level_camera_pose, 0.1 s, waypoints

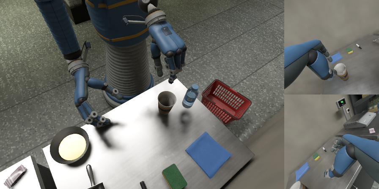R -121 659 366, 81 50 -31, -36 0 -93, 105, tips 27 9 198, 37 140 200, 7 140 199, -22 141 194. L 118 580 492, 10 94 -33, -55 33 77, 28, tips 26 -37 198, 27 -112 200, 11 -70 120, -19 -65 106. Camera 797, 2 83 56, 100 -2 0
R470665341581550469464500407105t500500500i500500500m500500500r500500500 L529645373510594467445533577028t500500500i500500500m500500500r500500500

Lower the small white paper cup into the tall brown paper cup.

R470665341581549469464500407104 L530633381510584447444549567028
